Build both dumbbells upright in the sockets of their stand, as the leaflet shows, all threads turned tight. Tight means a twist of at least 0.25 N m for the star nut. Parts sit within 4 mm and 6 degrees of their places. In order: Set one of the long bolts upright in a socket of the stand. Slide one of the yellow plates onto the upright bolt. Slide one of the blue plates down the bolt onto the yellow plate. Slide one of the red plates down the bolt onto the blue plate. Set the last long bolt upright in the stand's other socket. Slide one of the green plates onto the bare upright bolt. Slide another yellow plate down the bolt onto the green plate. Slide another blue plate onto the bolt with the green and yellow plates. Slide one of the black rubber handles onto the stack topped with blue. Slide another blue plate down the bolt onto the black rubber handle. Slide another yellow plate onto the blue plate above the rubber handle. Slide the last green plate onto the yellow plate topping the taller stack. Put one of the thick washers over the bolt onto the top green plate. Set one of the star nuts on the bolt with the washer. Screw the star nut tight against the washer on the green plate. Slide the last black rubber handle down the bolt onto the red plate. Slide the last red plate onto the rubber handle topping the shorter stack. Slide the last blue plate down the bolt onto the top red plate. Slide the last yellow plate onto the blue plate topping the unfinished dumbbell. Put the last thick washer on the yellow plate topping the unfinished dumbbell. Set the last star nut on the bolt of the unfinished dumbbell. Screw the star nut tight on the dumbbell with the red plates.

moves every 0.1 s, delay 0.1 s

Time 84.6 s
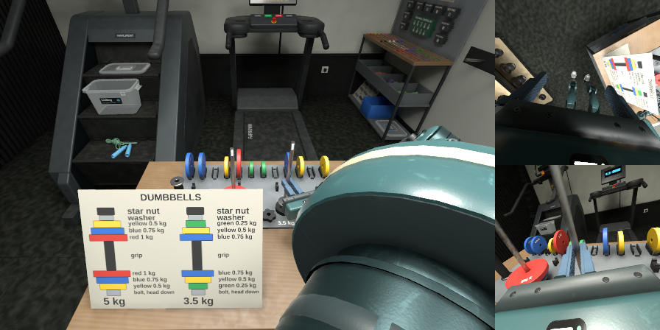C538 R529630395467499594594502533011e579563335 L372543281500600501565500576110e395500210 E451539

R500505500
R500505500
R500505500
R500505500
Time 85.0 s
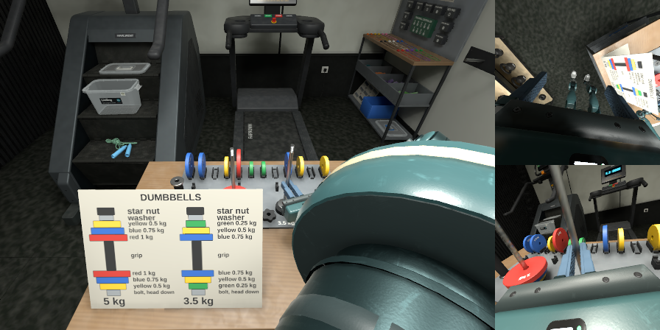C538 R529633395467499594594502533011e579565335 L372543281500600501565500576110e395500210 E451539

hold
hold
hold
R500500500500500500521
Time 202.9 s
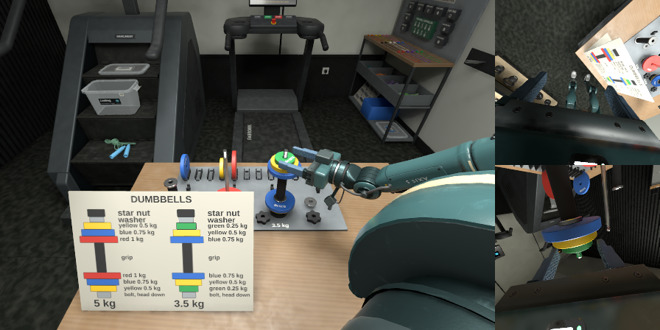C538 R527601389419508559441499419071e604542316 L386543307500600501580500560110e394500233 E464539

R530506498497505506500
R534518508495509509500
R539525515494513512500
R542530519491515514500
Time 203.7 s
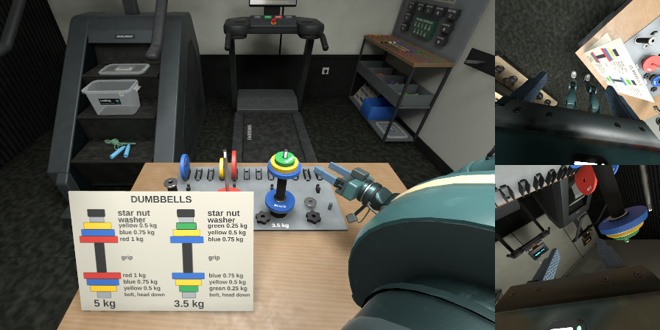C538 R557616396439502579425465443071e602550317 L386543307500600501580500560110e394500233 E464539

R522527524476517513500
R514522522474516513500
R507518519473515512500
R501515516473514511500
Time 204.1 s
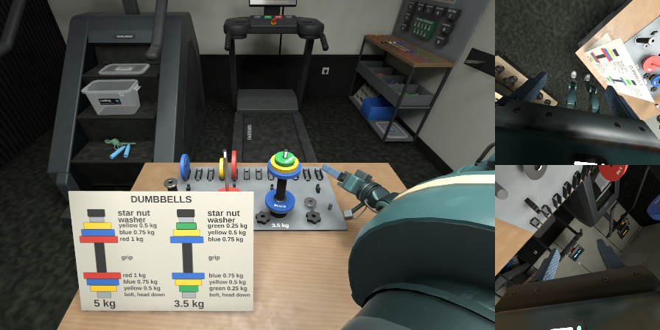C538 R567628406458520588425437479071e601554318 L386543307500600501580500560110e394500233 E464539

R497513514472513510500
R495511511474511509500
R494507507478508508500
R494506504481507506500
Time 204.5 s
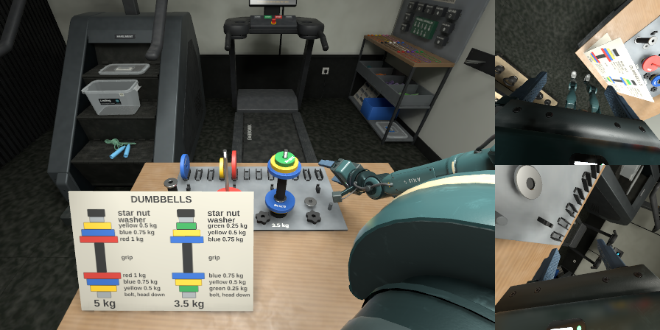C538 R566633412468548582436426519071e601552319 L386543307500600501580500560110e394500233 E464539

R494505503484506505500
R493505501488504504500e494495508
R496502500492504503500e494492509
R496501500493503502500e493490510
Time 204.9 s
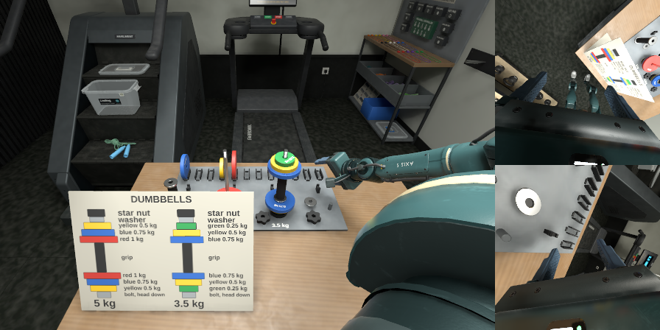C538 R563635413469563571444428540071e599551321 L386543307500600501580500560110e394500233 E464539

R497501500493503502500e493490510
R498502501494503502500
R498501501494503502500
R498501500493503502500
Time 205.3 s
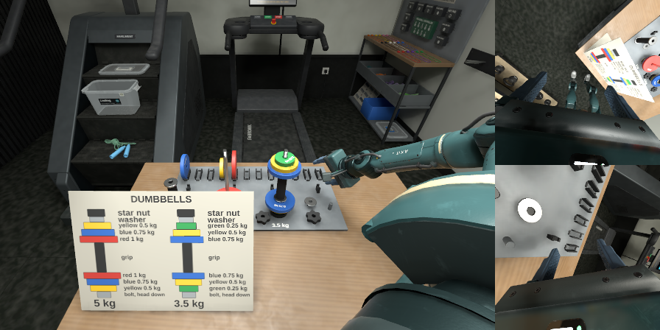C538 R561635414470569566449430549071e596547324 L386543307500600501580500560110e394500233 E464539

R497500501494503502500
R496502500491503503500
R492504498483507506500
R489504496476511508500e481494514
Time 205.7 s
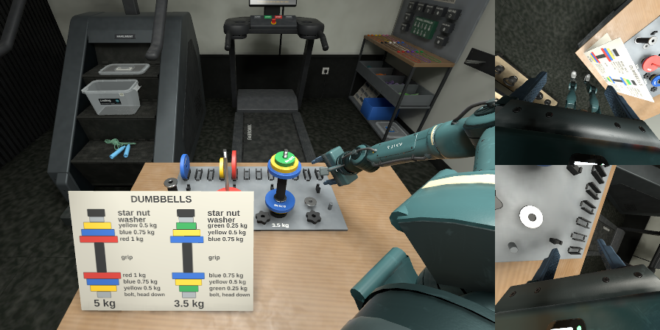C538 R560636414470574560453434559071e593544328 L386543307500600501580500560110e394500233 E464539

R488504493474514509500e484500511
R491506489473516509500e487507508
R493507486474518509500e489510507
R496508483475519508500e492511504
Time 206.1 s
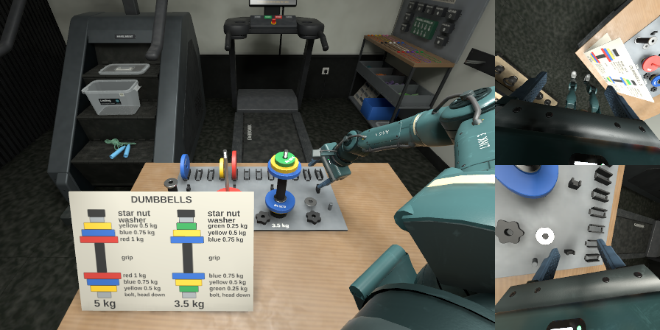C538 R556638411469588536474456586071e586544332 L386543307500600501580500560110e394500233 E464539

R501510479476520507500e496511500
R505510478478521506500e498510500
R508510479482519504500
R507508483487515503500
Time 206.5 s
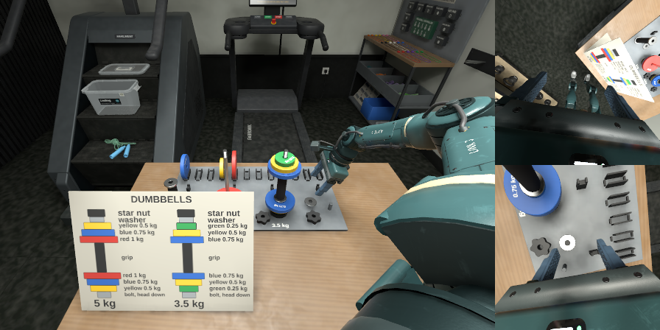C538 R556642402466593513504488599071e584549334 L386543307500600501580500560110e394500233 E464539

R505505490493508501500
R502502497498503500500
hold
hold
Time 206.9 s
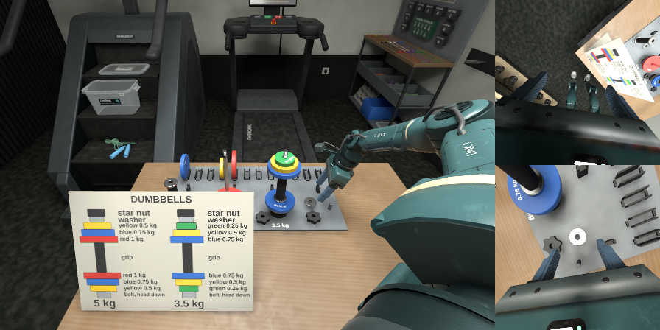C538 R558644398465593506518500598071e584550333 L386543307500600501580500560110e394500233 E464539

hold
hold
R501500500
hold
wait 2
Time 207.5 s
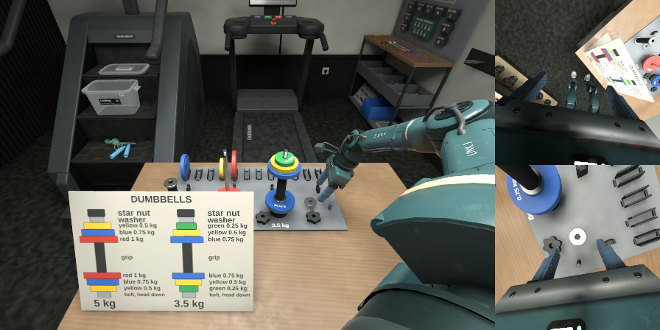C538 R558644398465593506518500598071e584550333 L386543307500600501580500560110e394500233 E464539

R497509501500500500485
R494517502
R491524502
R491525502
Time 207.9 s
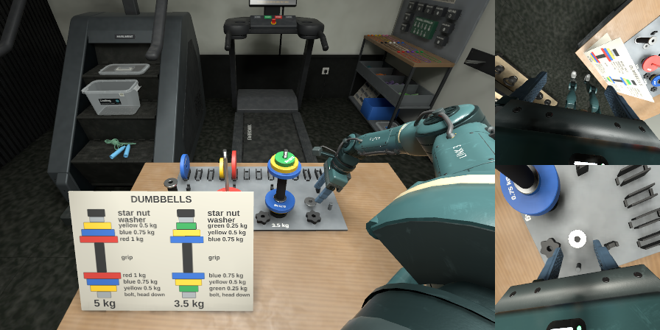C538 R556649398465593506518500598056e582552334 L386543307500600501580500560110e394500233 E464539

R491524501
R493519501
R495511501
hold
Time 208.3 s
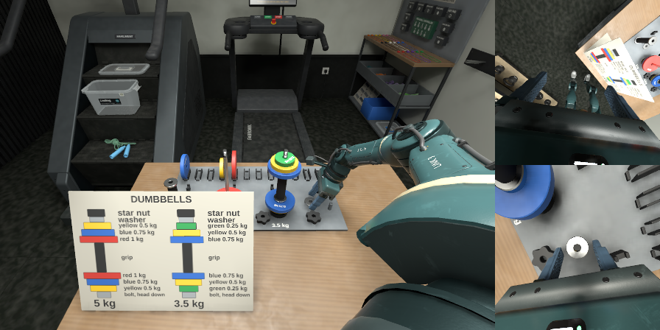C538 R553658399465593506518500598056e575560336 L386543307500600501580500560110e394500233 E464539

R500500500500500500500
hold
R500500500500500500460
R500500500500500500460
R500500500500500500460
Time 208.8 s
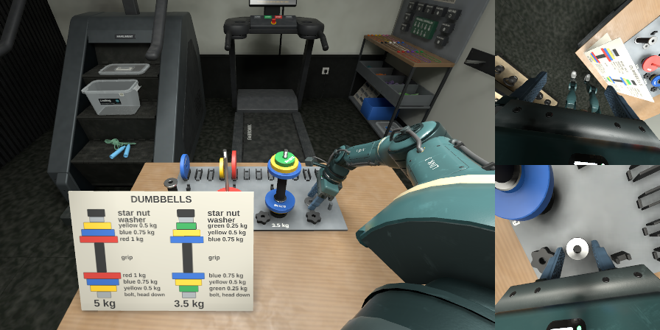C538 R553658399465593506518500598047e574561336 L386543307500600501580500560110e394500233 E464539

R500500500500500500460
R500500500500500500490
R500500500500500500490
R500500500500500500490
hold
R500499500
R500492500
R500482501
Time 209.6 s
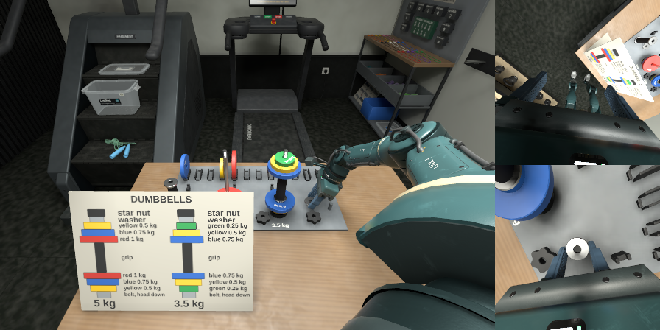C538 R553658399465593506518500598040e574560336 L386543307500600501580500560110e394500233 E464539

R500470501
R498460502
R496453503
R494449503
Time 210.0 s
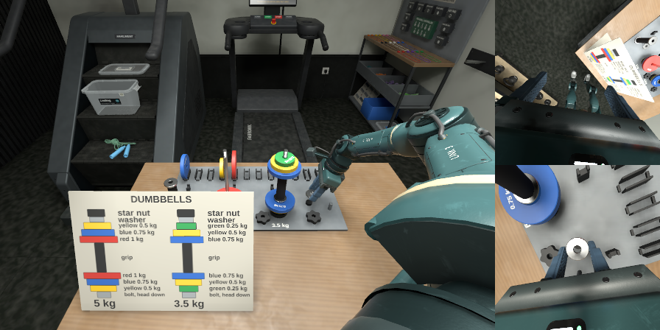C538 R552647399465593507518500598040e580552335 L386543307500600501580500560110e394500233 E464539

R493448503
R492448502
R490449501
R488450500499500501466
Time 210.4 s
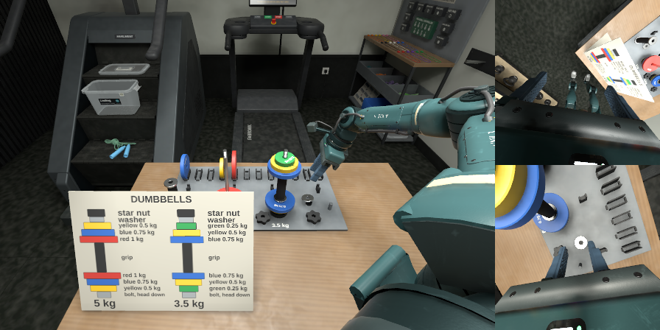C538 R550625400465594507518500598034e588542331 L386543307500600501580500560110e394500233 E464539

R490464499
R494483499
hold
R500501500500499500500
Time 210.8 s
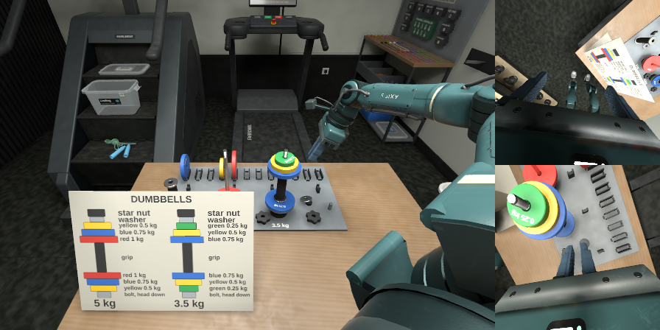C538 R546610400465593506518500598009e591539329 L386543307500600501580500560110e394500234 E464539

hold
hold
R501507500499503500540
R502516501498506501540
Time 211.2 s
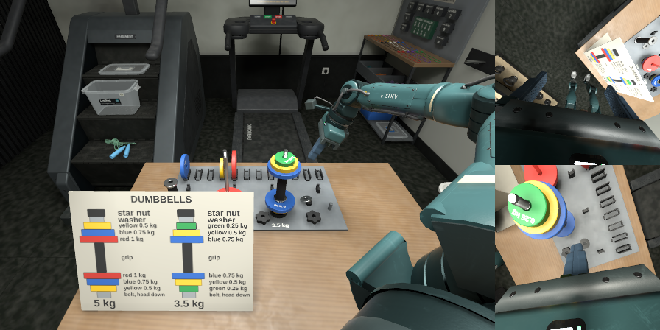C538 R546610400465593506517500599000e591539329 L386543307500600501580500560110e394500233 E464539

R505527503497511502540
R508535505497515502540
R512541505496517501534
R514544504495517499500
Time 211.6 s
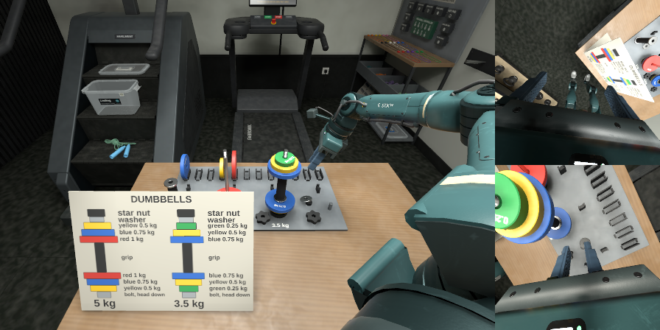C538 R548620401464593507531505595031e589542331 L386543307500600501580500560110e394500233 E464539

R513544502495515496500
R510540499495511495500
R506531497496507496500
R504521498497504497500
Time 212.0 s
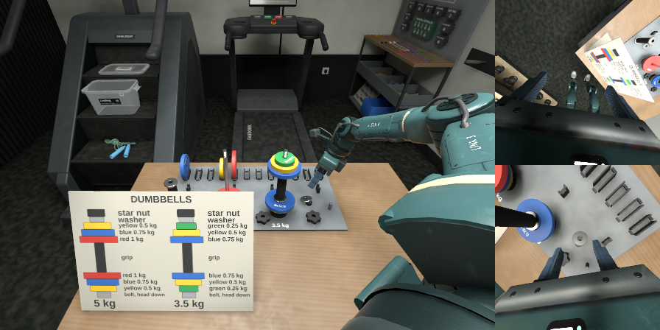C538 R553638402468595507551511586056e582548335 L386543307500600501580500560110e394500233 E464539

R502510499499502498500
R500503500500501499500
R500500500
hold
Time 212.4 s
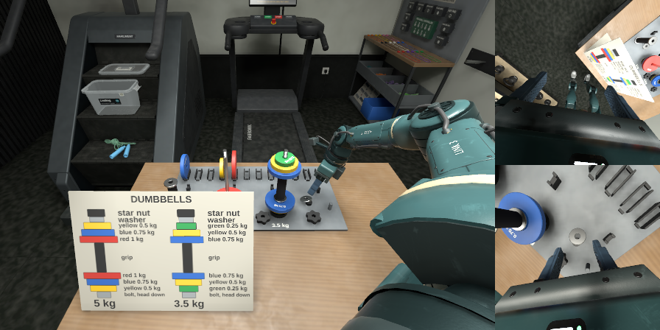C538 R554644401471596506555511583056e579551336 L386543307500600501580500560110e394500233 E464539

R500500500500501500500
R499502500499506498500
R497505501497511495500
R495507501496515493500
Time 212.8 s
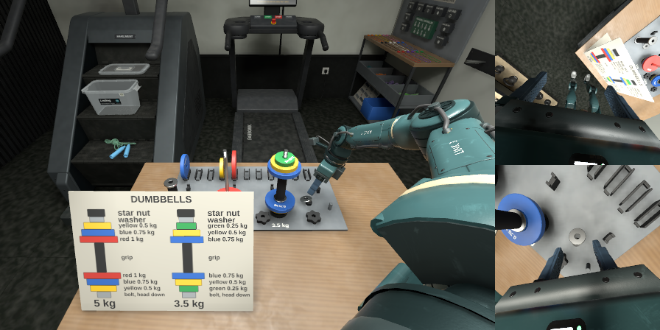C538 R554645401473596506558511581056e579551336 L386543307500600501580500560110e394500233 E464539

R495507501496516493500
R496507501496517493500e490503503
R496507501497517492500e489506505
R496509500496517492500e486508505
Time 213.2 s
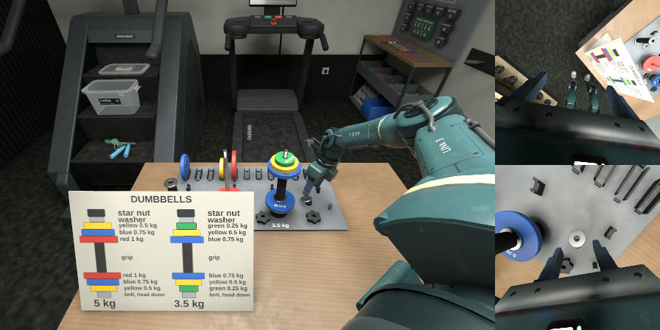C538 R552647402483598505575509565056e574551338 L386543307500600501580500560110e394500233 E464539

R495510501496516493500e482508505
R496516500497514494500e481513505
R496521500498511495500
R498522500499506497500
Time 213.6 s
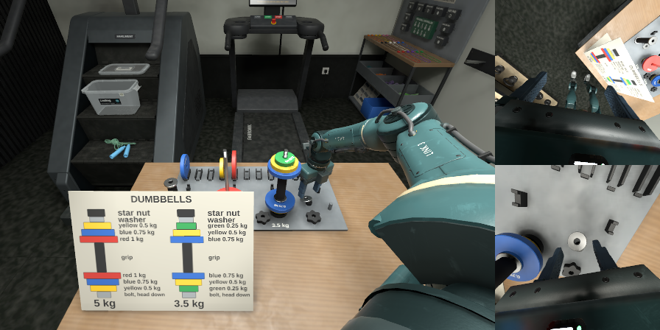C538 R550652402494600502589504546056e568555340 L386543307500600501580500560110e394500233 E464539

R499519500
R501512500500500500500
hold
hold
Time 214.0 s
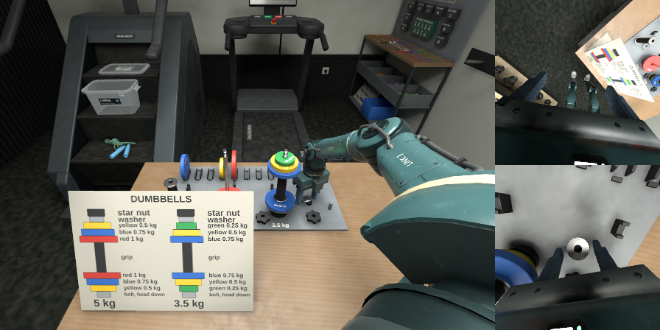C538 R549660402497600501591502541056e562562340 L386542307500600501580500560110e394500233 E464539

hold
R500500500500500500460
R500500500500500500460
R500500500500500500460
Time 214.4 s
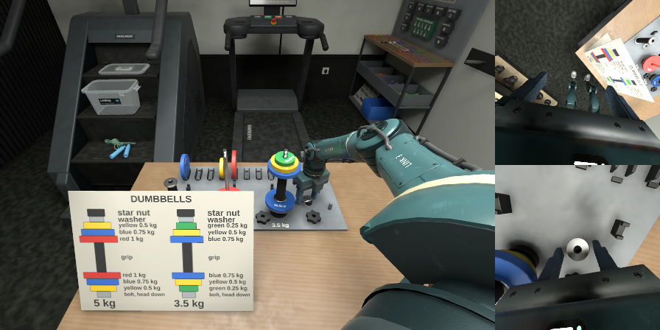C538 R549660402497600501591502541052e562562340 L386542307500600501580500560110e394500233 E464539

R500500500500500500460
R500500500500500500490
R500500500500500500490
R500500500500500500490
hold
R500495500
R500486500
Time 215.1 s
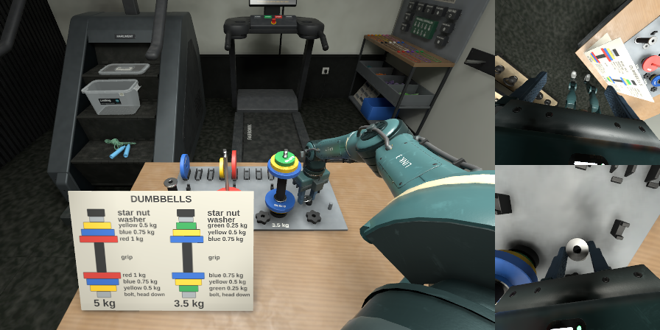C538 R549660402497600501591502541040e562562340 L386542307500600501580500560110e394500233 E464539

R501473498500496502500
R501461494500489506500
R501452490499481510500
R501448487499475514500
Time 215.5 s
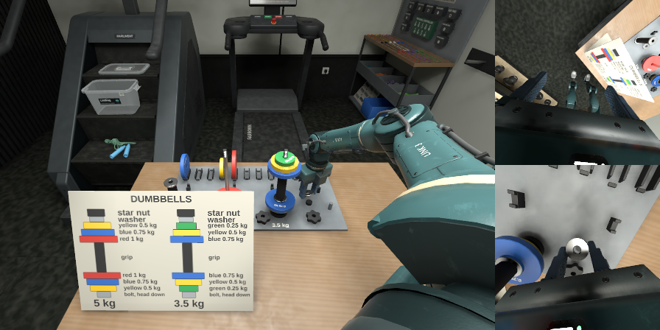C538 R550650401494600501588505548040e570553340 L386543307500600500580500560110e394500233 E464539

R500447486499471515500
R498447487500470514500
R495446489501469513500
R493446491502469511500
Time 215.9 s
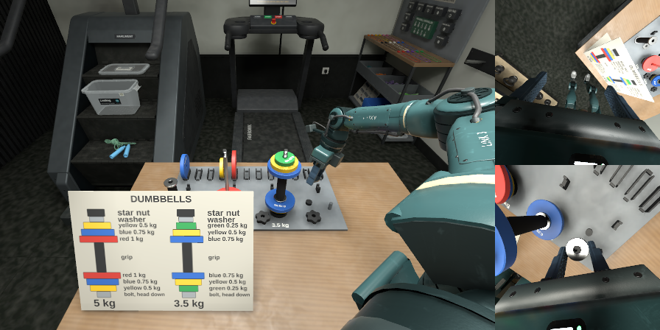C538 R550628396475597496561519577040e585544333 L386542307500600501580500560110e394500233 E464539

R488446495503469509500
R483447498505469507500e497488501
R475451502508469505500e492486506
R468458505510469502500
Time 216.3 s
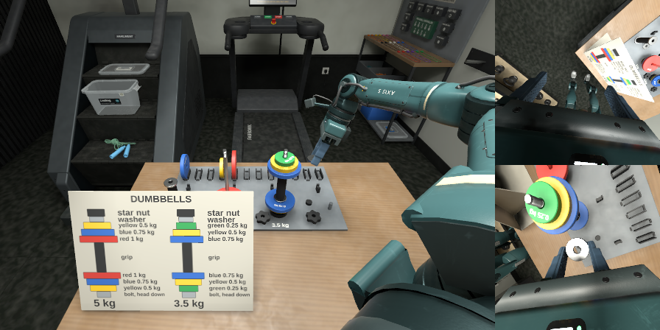C538 R546605393466593488518519596040e589540330 L386543307500600501580500560110e394500233 E464539

R463470504511469501500
R461483500510469501500
R467495493507472503500
R476501487503476504500
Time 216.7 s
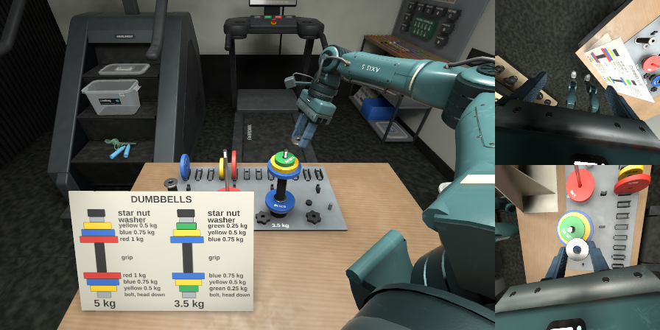C538 R531592394470595488474504596040e583536334 L386543307500600501580500560110e394500233 E464539

R487503488501483504500
hold
R499501499500498501500
R500500500
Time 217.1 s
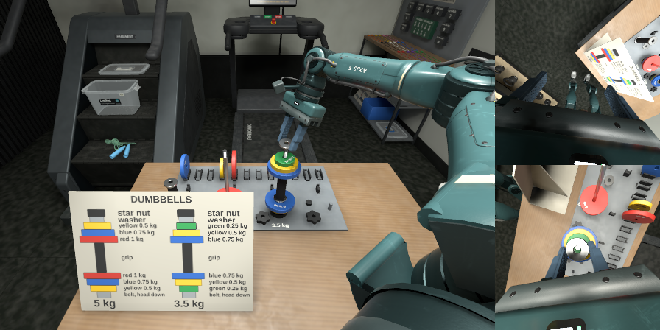C538 R525593390470594483450499587040e581536335 L386543307500600501580500560110e394500233 E464539

hold
R501501500
R501503500499500500500
R500505500498500500500
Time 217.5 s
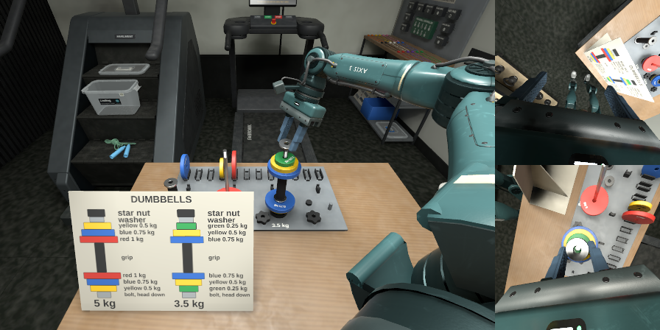C538 R525593390469594483450499586040e581536335 L386543307500600501580500560110e394500233 E464539

R500506500498501500500
R500506500
R500506500499500500500
R500505500
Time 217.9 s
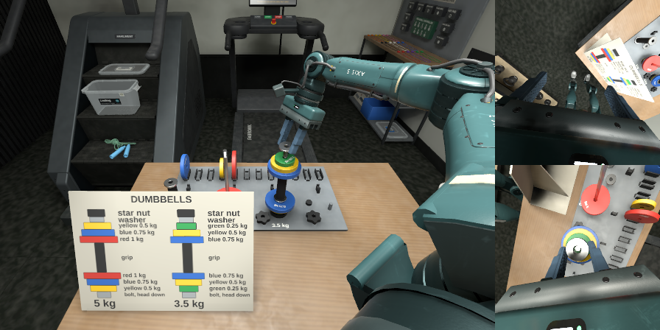C538 R525595390469593481450501587040e580537336 L386543307500600501580500560110e394500233 E464539

R500505500
R500505500
R500506500
R500506500
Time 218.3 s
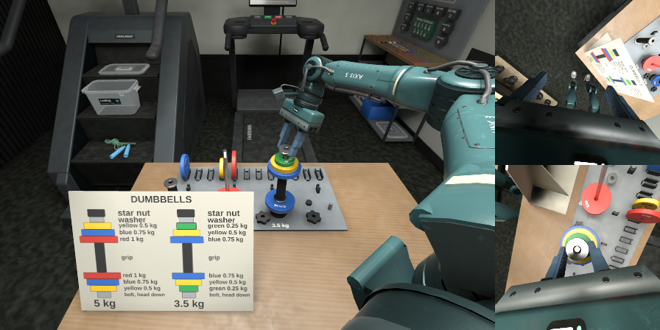C538 R525598390469593480450502587040e580538336 L386543307500600501580500560110e394500233 E464539

R500506500
R500505500
R500505500
R500504500
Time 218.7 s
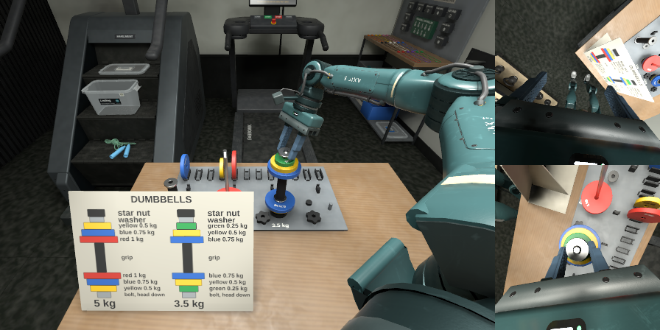C538 R525600390469593480450502587040e580539336 L386543307500600501580500560110e394500233 E464539

hold
hold
hold
R500500499500500500526
hold
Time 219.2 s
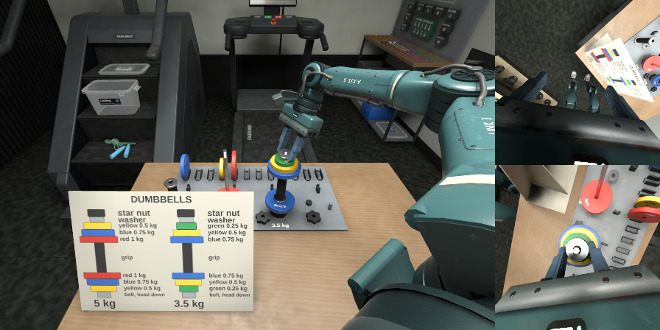C538 R525601390469593480450502587040e580539336 L386543307500600501580500560110e394500233 E464539

R500500500
hold
hold
hold
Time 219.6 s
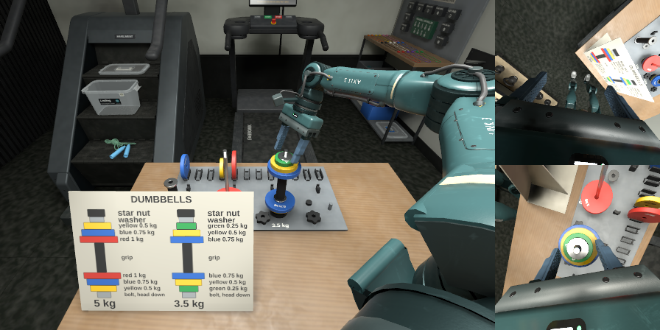C538 R525601390469593481450502587066e580539336 L386543307500600501580500560110e394500233 E464539

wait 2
R500496500
R500488500
R499479498501500500500
R497472495503499499500
R493471488508497496500
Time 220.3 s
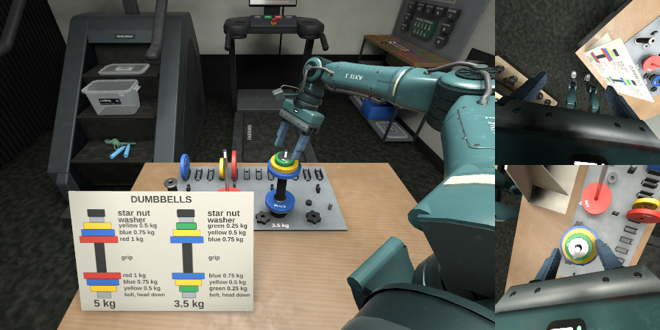C538 R524596389469593481450501587066e580538336 L386543307500600501580500560110e394500233 E464539

R487474479515496492500
R482485473517495487500e511491492
R478499474516496483500e495489502
R477516479512498480500
